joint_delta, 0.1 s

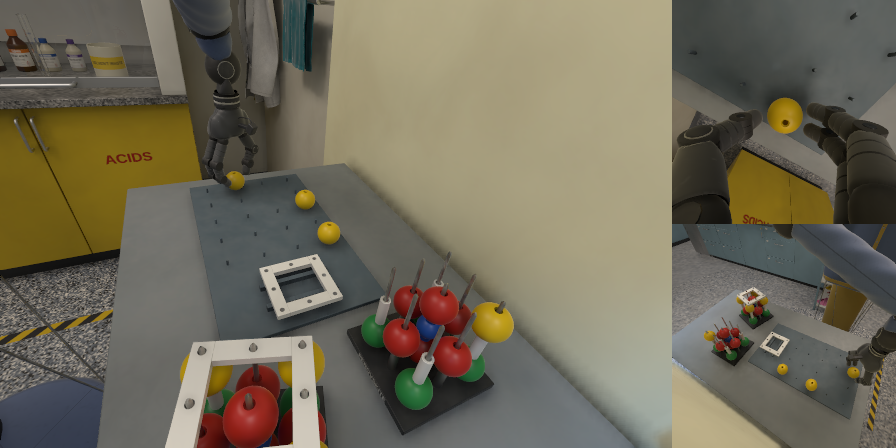R joints 103 -4 -110 91 -69 13 -30, 677 240 58, 0 -1 -100, -81 -58 1, 56, tips 0 -40 177, 15 39 178, -15 38 178. Torso joints 688. Base. Camera 628 -567 471, 34 74 -59, 93 -35 9

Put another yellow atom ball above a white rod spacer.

R493499495498504491500501t500500500i500500500m500500500 B500500500
